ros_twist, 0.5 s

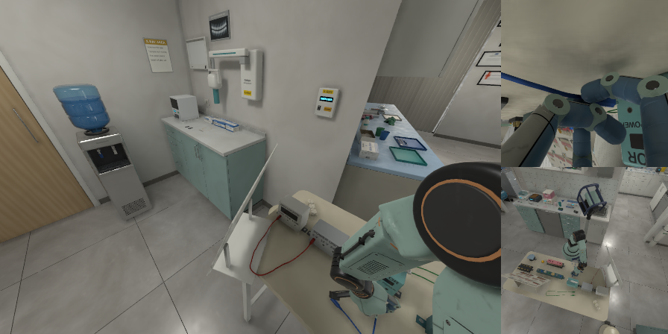R 300 -158 881, -3 -59 -81, 82 -47 31, 14, tips 0 28 101, 7 2 128, -10 2 129. Base. Camera 63 217 1521, 85 7 -52, 8 -100 0

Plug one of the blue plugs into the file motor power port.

twist: {linear: {x: 0.009, y: -0.012, z: 0.006}, angular: {x: 0.00, y: 0.01, z: -0.02}}
gripper: {position: 0.000}
thumb: {thumb_x: 0.000, thumb_y: 0.000, thumb_z: 0.000}
index: {index_x: 0.000, index_y: 0.000, index_z: 0.000}
middle: {middle_x: 0.000, middle_y: 0.000, middle_z: 0.000}
cmd_vel: {linear: {x: 0.000, y: 0.000}, angular: {z: 0.000}}
